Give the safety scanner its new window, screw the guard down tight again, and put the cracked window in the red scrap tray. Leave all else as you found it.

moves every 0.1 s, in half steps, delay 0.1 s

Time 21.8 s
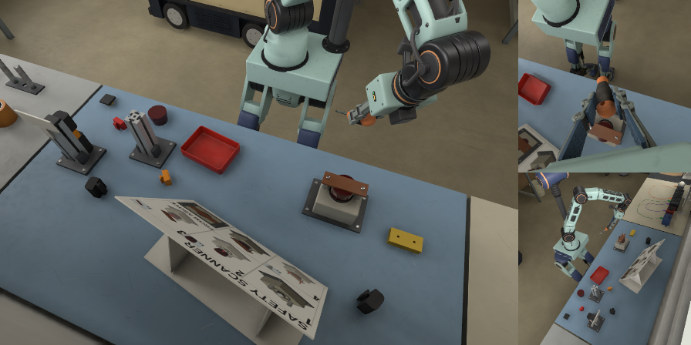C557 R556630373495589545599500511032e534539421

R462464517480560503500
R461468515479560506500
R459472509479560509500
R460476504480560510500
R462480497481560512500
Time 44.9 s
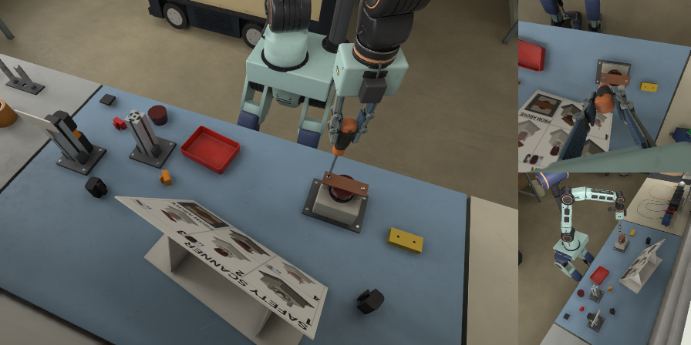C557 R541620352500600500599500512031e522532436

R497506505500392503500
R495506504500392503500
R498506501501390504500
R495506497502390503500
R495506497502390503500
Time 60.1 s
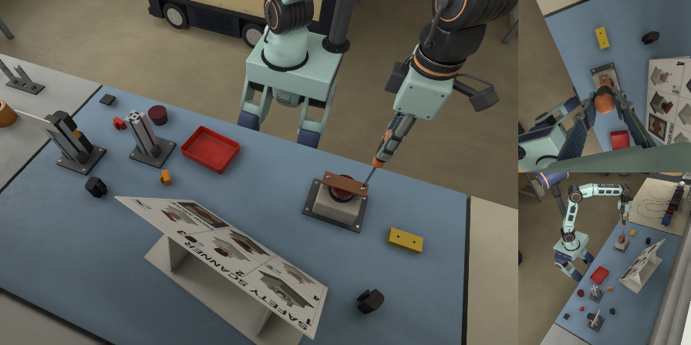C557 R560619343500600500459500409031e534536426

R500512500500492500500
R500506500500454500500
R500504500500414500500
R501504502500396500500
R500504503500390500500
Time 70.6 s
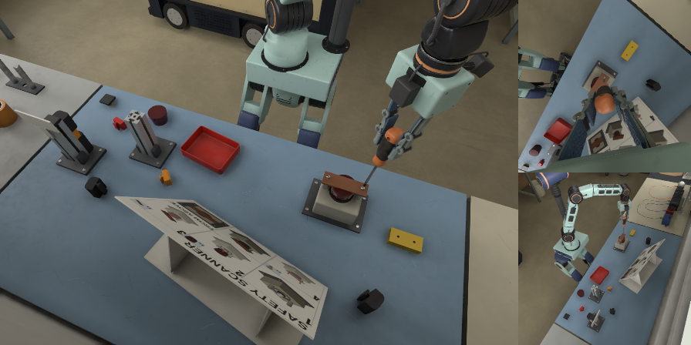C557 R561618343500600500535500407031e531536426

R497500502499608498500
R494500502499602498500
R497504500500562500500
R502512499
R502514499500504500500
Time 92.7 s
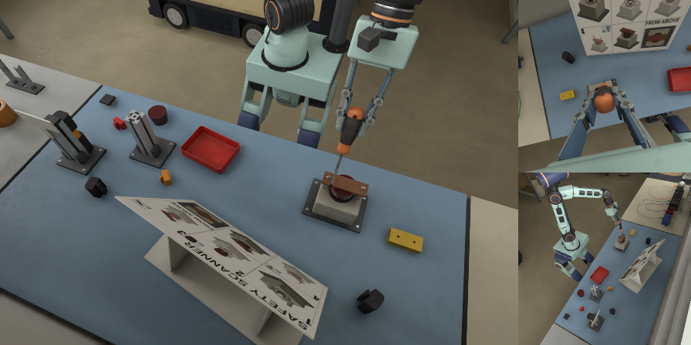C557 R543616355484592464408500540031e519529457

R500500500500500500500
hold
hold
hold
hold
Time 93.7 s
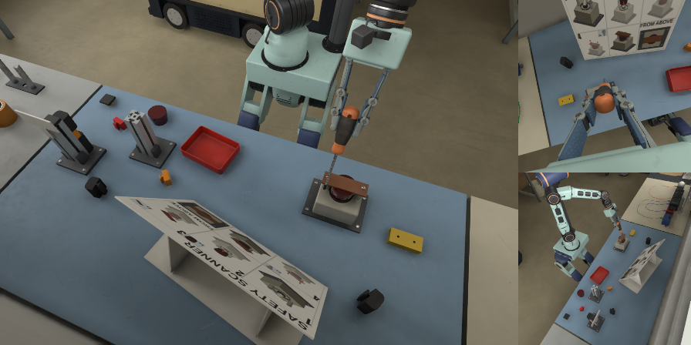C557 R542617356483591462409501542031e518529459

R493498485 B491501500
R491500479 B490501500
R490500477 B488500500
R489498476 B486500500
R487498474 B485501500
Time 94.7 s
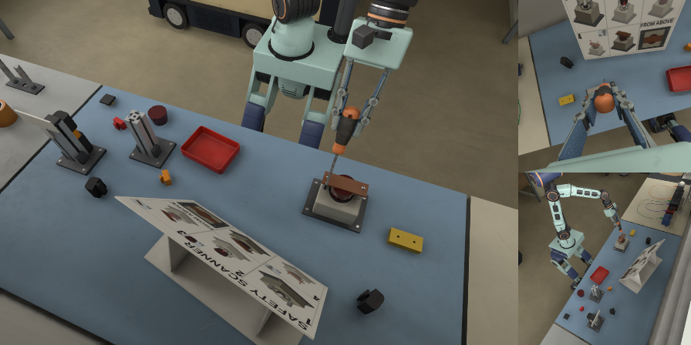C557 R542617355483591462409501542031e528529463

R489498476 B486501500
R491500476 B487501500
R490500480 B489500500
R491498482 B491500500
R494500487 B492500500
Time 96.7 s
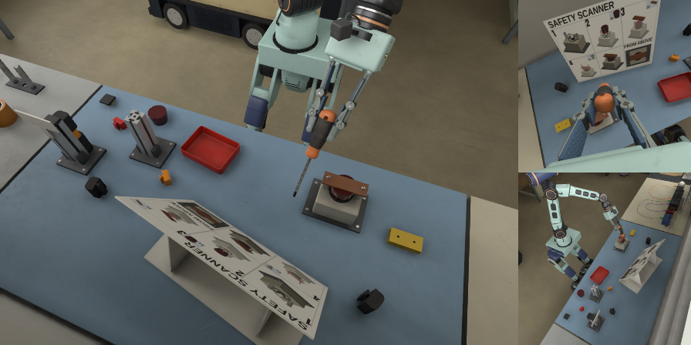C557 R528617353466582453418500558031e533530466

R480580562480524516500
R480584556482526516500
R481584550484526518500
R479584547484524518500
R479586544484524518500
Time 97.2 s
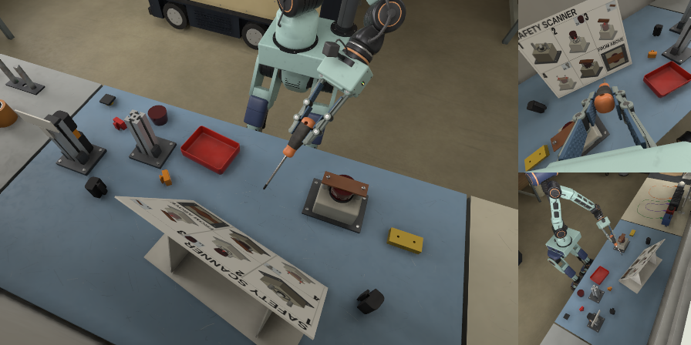C557 R523639369443565449433500575031e538531463

R478588543485524520500e589548412
R478590537486524521500
R479580529488522517500
R483574524490518513500
R488562517493512508500
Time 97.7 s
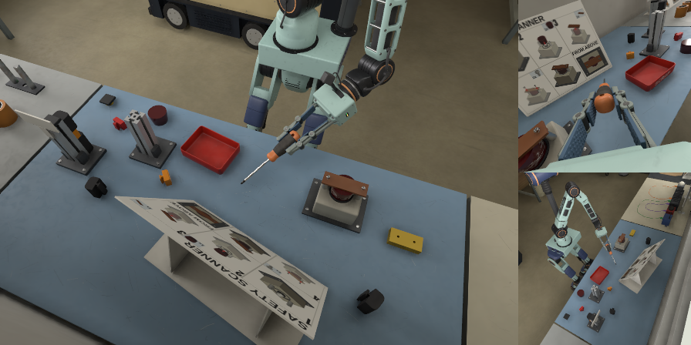C557 R517662378423546456451500587031e561545440

R495548507498506504500
R497538502
R498534501
R506530501
R510528503
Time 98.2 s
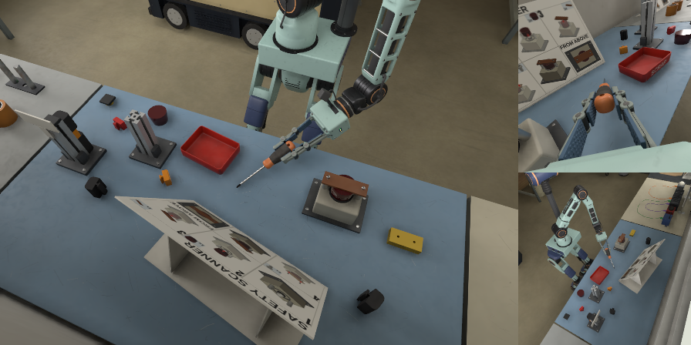C557 R515675380419542459454500589031e571558429

R514530504
R511530504
R509530505
R507528505
R505526503
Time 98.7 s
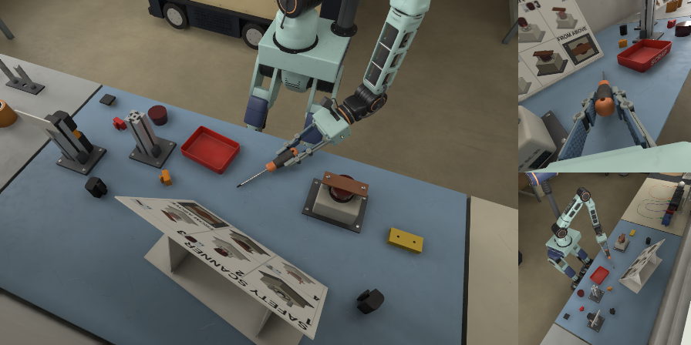C557 R518682381419541458454500589031e576566426

R505526503
R504522502
R503520500
R503518500
R501516502
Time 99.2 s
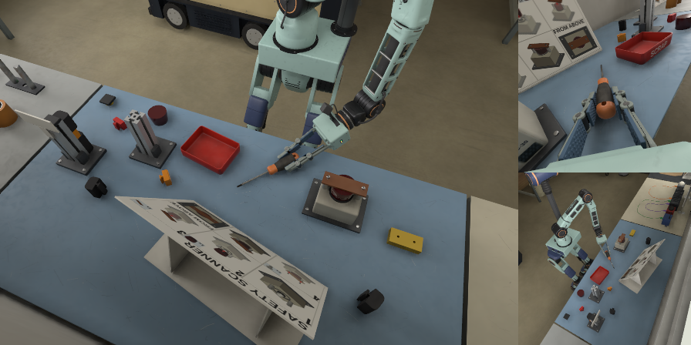C557 R519688382419541458454500589031e579572423

R501514502
hold
hold
R500514500503500498525
hold
hold
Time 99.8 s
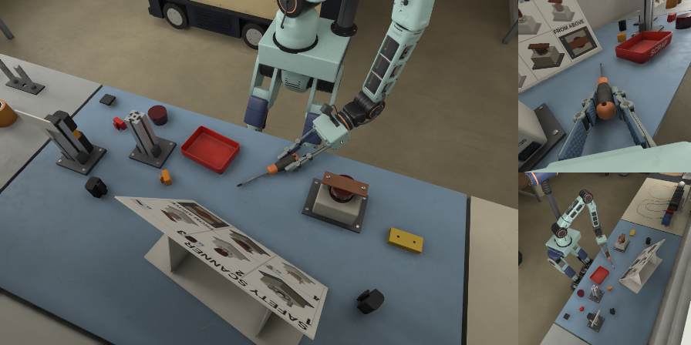C557 R519689382419540458454500589032e580573422

hold
R503510500
hold
hold
hold
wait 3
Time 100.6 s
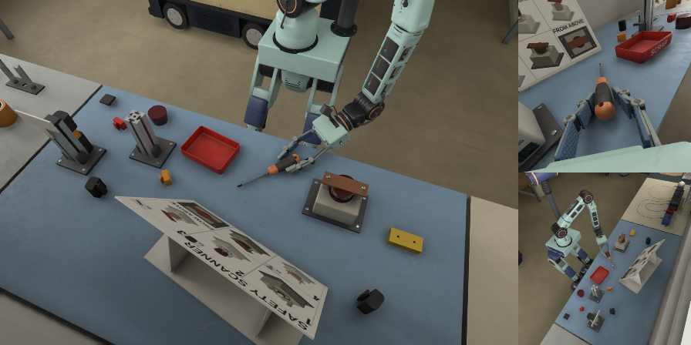C557 R519689382418540458454500589053e580574422

hold
hold
hold
hold
hold
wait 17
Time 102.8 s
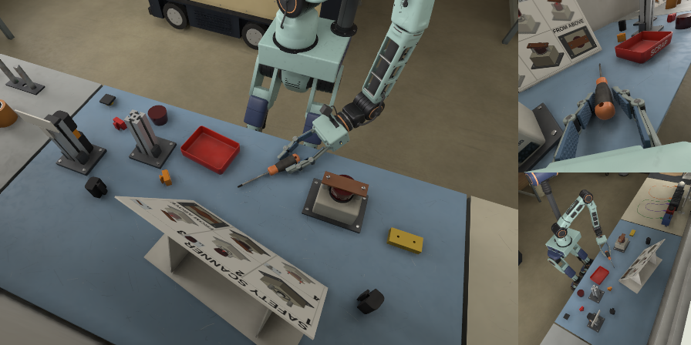C557 R519689382418540458454500589053e580574422

hold
hold
hold
hold
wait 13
R503506500
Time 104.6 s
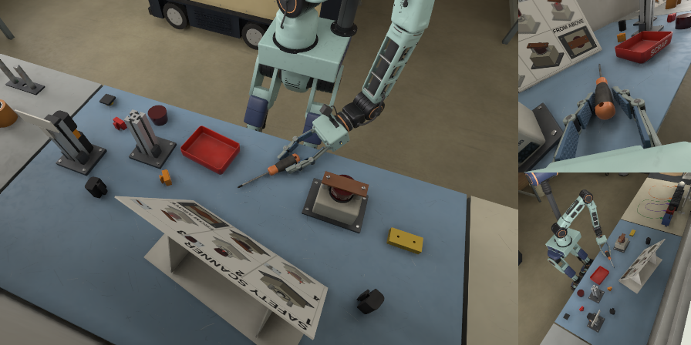C557 R519689382419540458454500589053e580574422

R503500500
R503488500
R503470500
R500450497500498497503
R498438491500496497500
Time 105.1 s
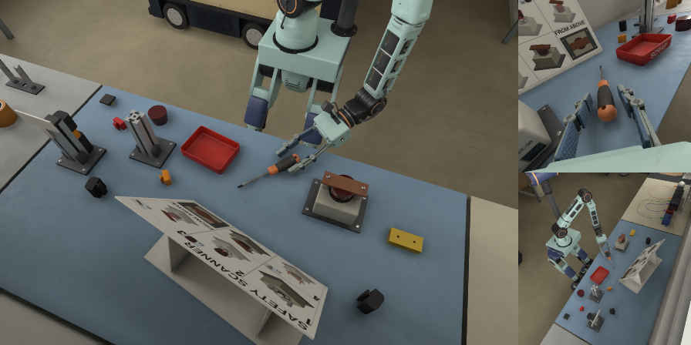C557 R520685382419542458454500589056e578570424

R495428481502490496513
R494420467503482495500
R494414457505478493516
R496416452505474493500
R502420448505470493519
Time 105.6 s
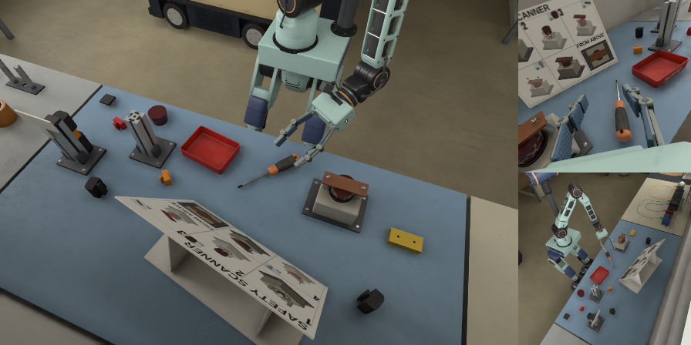C557 R518664373429548449441500581080e564549436

R515430445507468492500
R534448446508468494521
R555470447508468494500
R571494452508470494520
R585512456508470494500
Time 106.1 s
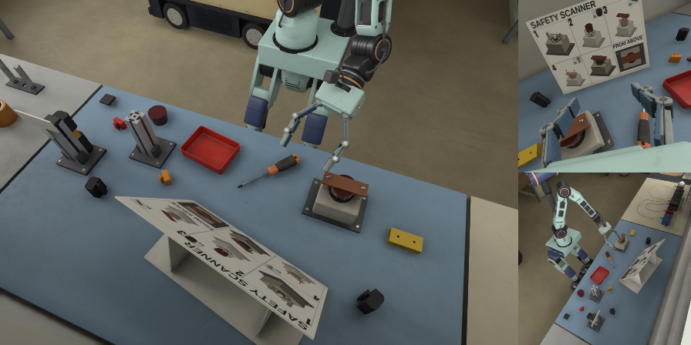C557 R527650359450557434420499560109e548536450

R584524462508472494517e520510487
R582528466508474494500
R570524473506478495509
R549516482505484496500
R530510489503490498500
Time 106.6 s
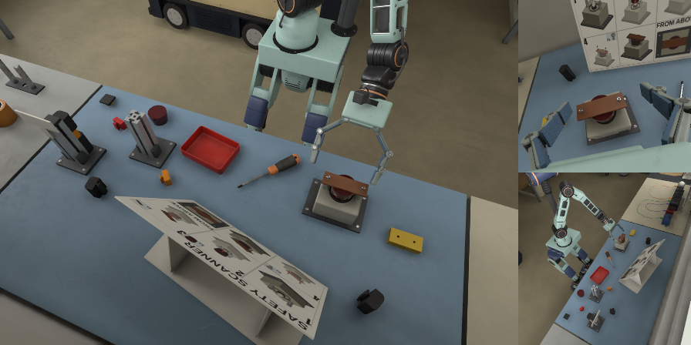C557 R548656350468563430409499541134e552539447

R512504496
hold
hold
hold
hold
R499500498
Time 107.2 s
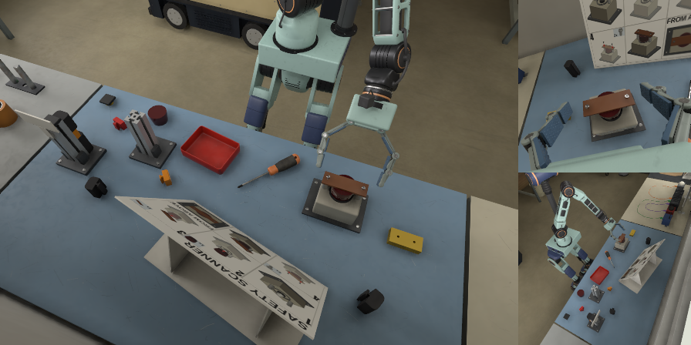C557 R550656349471564429407500538134e552539446

hold
hold
hold
R499512496500498500500
R497524492
R498528494
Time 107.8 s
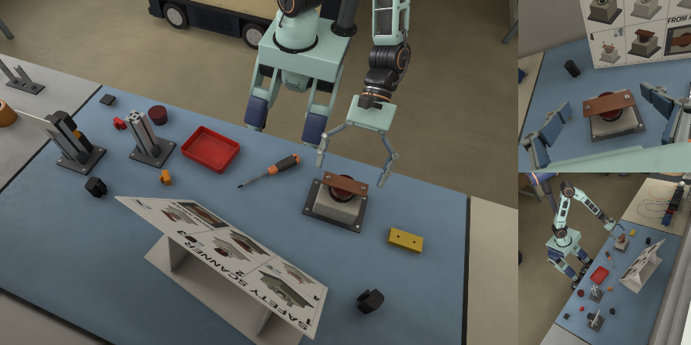C557 R550657348471564429407500537134e553540445

R500526497
R502514499
hold
hold
R500500500500500500460
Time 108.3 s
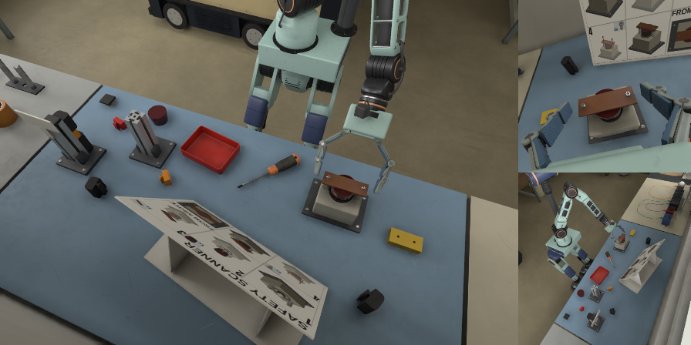C557 R550662347471564429407500537134e555542441

R500500500500500500460
R500500500500500500460
R500500500500500500460
R500500500500500500460
R500500500500500500490
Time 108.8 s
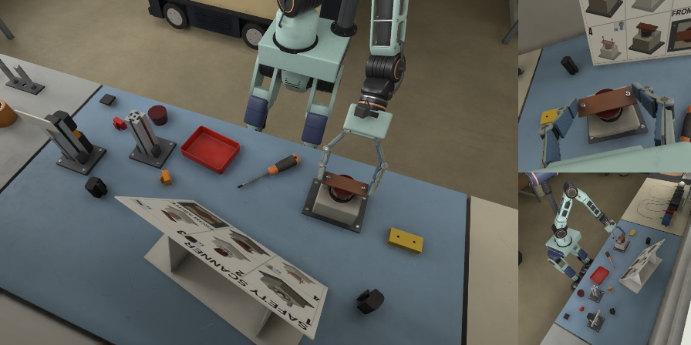C557 R550662347471564429407500537109e555542441

R500500500500500500490
R500498500500500500490
hold
R500494500
R500494500
R500496500
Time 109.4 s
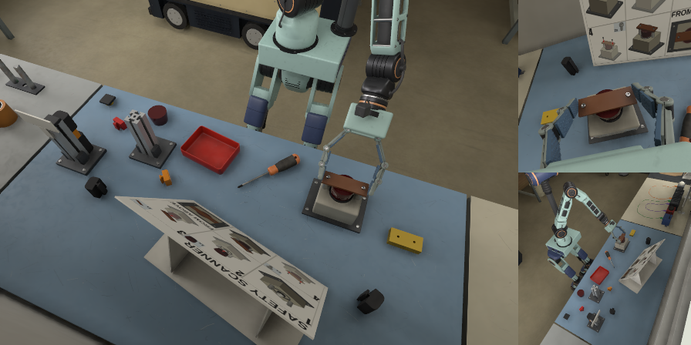C557 R550661347471564429407500537109e554542441

hold
hold
R500496500
R506480501
R517464502
R548466503
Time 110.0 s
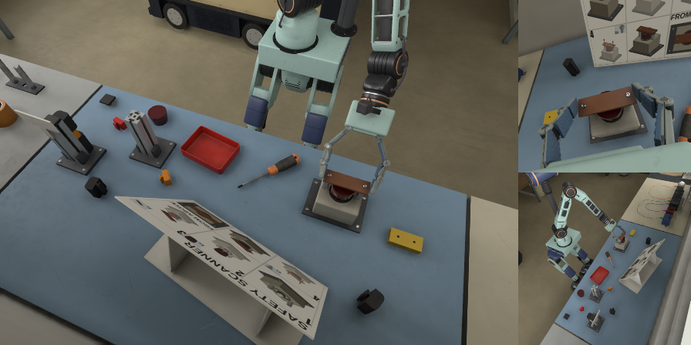C557 R551658347471564429407500537109e554541443

R582482501
R602500501
R606512503
R602528504
R596542503499498498500
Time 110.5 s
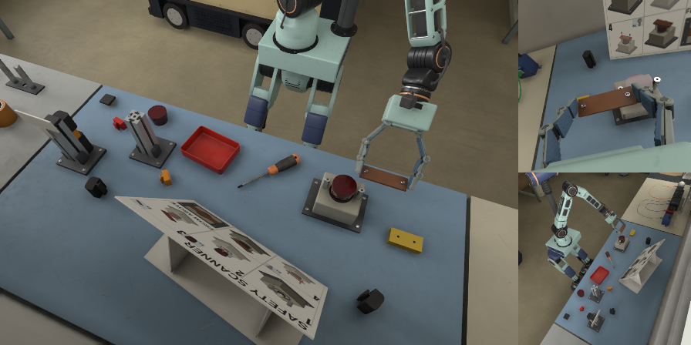C557 R574657348471564429407499538109e560543444

R591558502
R584566503e568558477
R581572503
R575568502
R557562501
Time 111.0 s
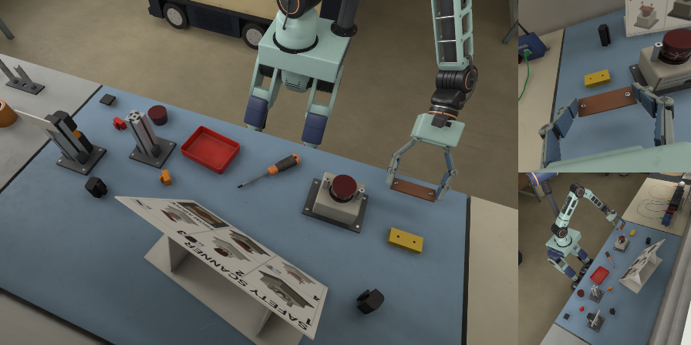C557 R598674349471564429407499538109e578558437

R537556502
R518548501
R506542501
R500530500
R500520500
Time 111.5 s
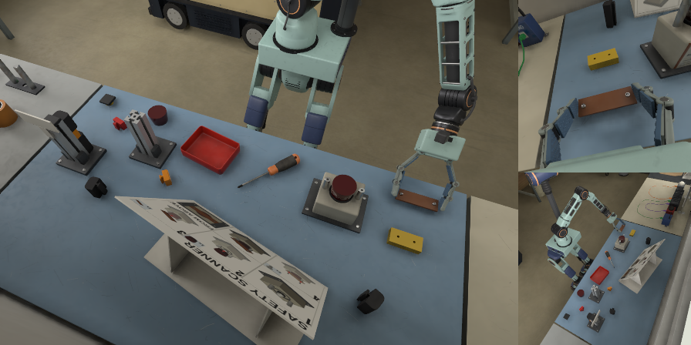C557 R605688349471564429407500537109e587570433

hold
hold
R500504500502500499521
hold
hold
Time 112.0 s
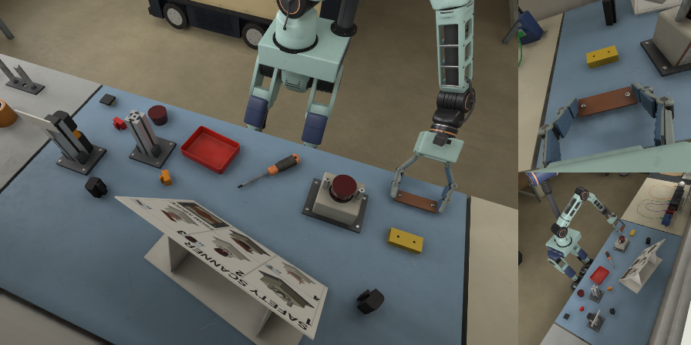C557 R605689349472564429407500537111e588572432

R498502501
hold
R500500500
R500496500
R500478500500502500500
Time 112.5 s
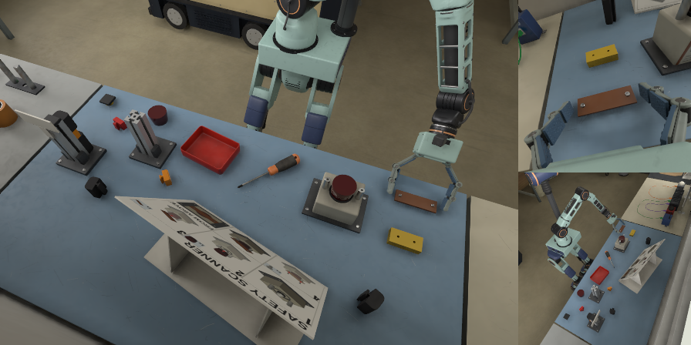C557 R605690349472564429407500537130e588572432

R498460501500506500500
R494454499505522496497
R492460499511540494496
R489468499512554493500
R487474503513560490500
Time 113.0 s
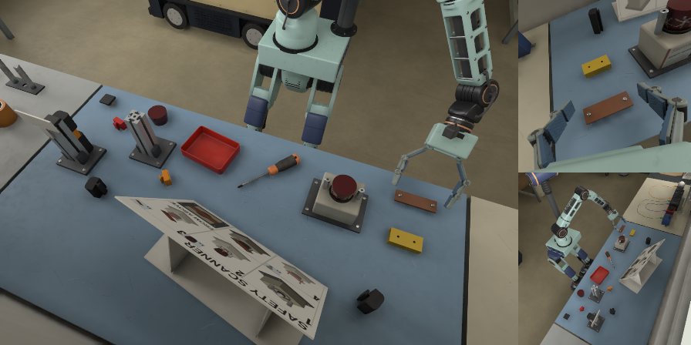C557 R604680349460569440417501556126e584568431

R485480504513562487500
R487478503512562486495
R487478503510562487500
R488478501509562485500
R488478501505562483500
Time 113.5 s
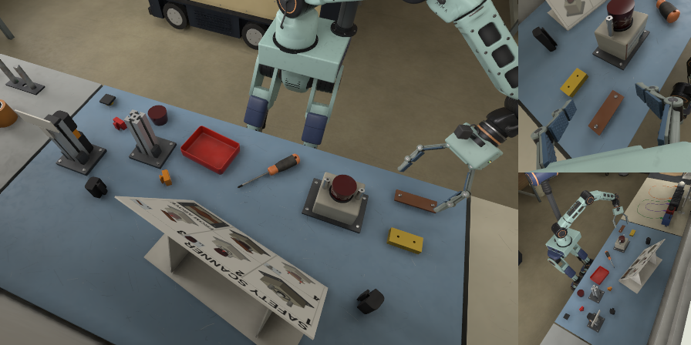C557 R600673350444580477462500592121e582578421

R488478501502562483496
R488476504502562483500
R488478501499562483500
R488478501498562484500
R490476500496560482495
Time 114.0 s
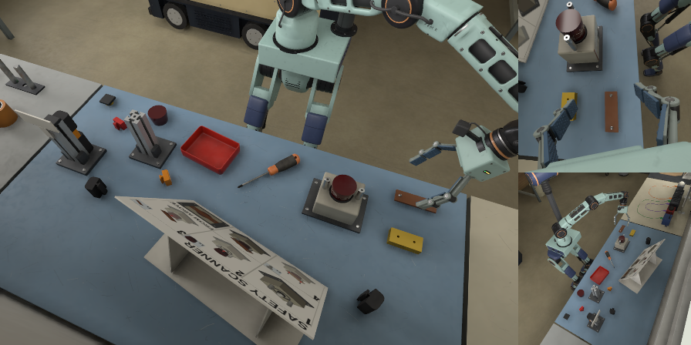C557 R598667351454588509520501598117e577586412

R490476500495560484500
R488476501493562485500
R488478501491562489500
R486480501493562491496
R483482501494562492500
